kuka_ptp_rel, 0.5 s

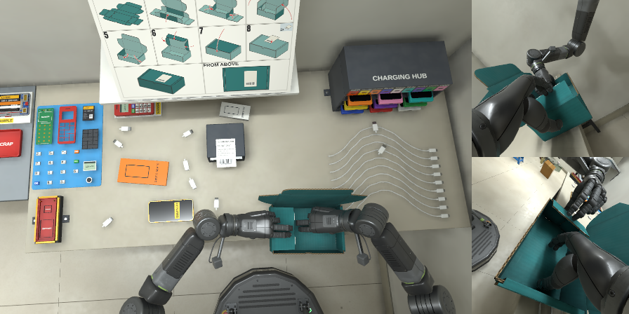R joints 41 35 -36 101 76 -84 -43, 438 -128 837, 1 0 -100, 9 100 0, 78, tips 15 0 125, 24 94 125, 6 94 125, -10 40 66, -21 39 59. L joints 45 33 -48 93 115 -58 -67, 430 5 891, -4 -60 -80, 5 80 -60, 65, tips 15 -7 124, 24 -87 125, 6 -86 125, -10 -40 66, -21 -39 60. Torso joints 267. Base. Camera 421 124 1984, 22 -1 -98, -6 -100 0

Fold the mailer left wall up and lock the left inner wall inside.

R: GRIP(84.2)
R: SET_thumb({thumb_x 0.2, thumb_y -0.9, thumb_z -0.8})
L: PTP_REL {A1 3.89, A2 0.21, A3 -4.27, A4 1.46, A5 -7.18, A6 -0.19, A7 7.33}
L: GRIP(65.1)
L: SET_middle({middle_x 0.9, middle_y -0.1, middle_z -0.4})
